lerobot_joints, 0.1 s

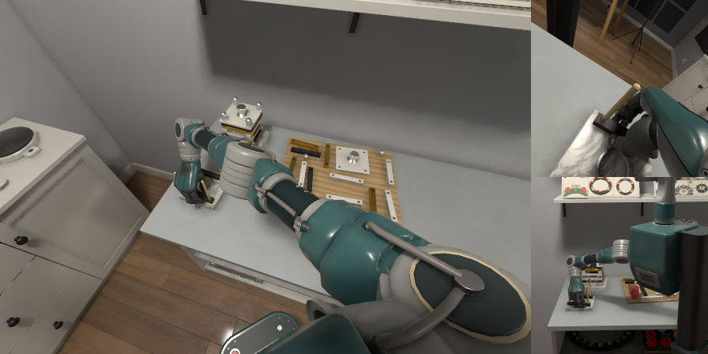R joints 66 -5 -61 12 83 -100 -121, 557 -14 37, -12 -9 -99, -73 68 3, 14, tips 14 31 124, 21 60 126, 4 59 125, -10 40 66, -21 39 60. Torso joints 760. Base. Head -26 54. Camera 116 -36 672, 53 -26 -81, -44 -90 0
{"j1.pos": 66.0, "j2.pos": -4.9, "j3.pos": -60.5, "j4.pos": 11.5, "j5.pos": 83.0, "j6.pos": -100.1, "j7.pos": -120.7, "grip.pos": 14, "thumb_x.pos": 14.4, "thumb_y.pos": 30.6, "thumb_z.pos": 124.4, "index_x.pos": 21.3, "index_y.pos": 60.0, "index_z.pos": 125.9, "middle_x.pos": 4.1, "middle_y.pos": 58.6, "middle_z.pos": 125.4, "ring_x.pos": -9.7, "ring_y.pos": 40.0, "ring_z.pos": 66.0, "little_x.pos": -21.2, "little_y.pos": 38.8, "little_z.pos": 59.9, "t1.pos": 759.9, "forward.pos": 0.0, "left.pos": 0.0, "turn_left.pos": 0.0, "pan.pos": -26.3, "tilt.pos": 53.6}

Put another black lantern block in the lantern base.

{"j1.pos": 66.8, "j2.pos": -6.9, "j3.pos": -61.2, "j4.pos": 7.7, "j5.pos": 82.4, "j6.pos": -100.5, "j7.pos": -121.2, "grip.pos": 0, "thumb_x.pos": 13.8, "thumb_y.pos": 32.2, "thumb_z.pos": 124.4, "index_x.pos": 20.7, "index_y.pos": 58.5, "index_z.pos": 125.9, "middle_x.pos": 4.0, "middle_y.pos": 58.4, "middle_z.pos": 125.1, "ring_x.pos": -10.1, "ring_y.pos": 40.1, "ring_z.pos": 65.9, "little_x.pos": -20.9, "little_y.pos": 38.8, "little_z.pos": 60.2, "t1.pos": 759.5, "forward.pos": 0.1, "left.pos": 0.0, "turn_left.pos": 0.0, "pan.pos": -26.3, "tilt.pos": 53.6}
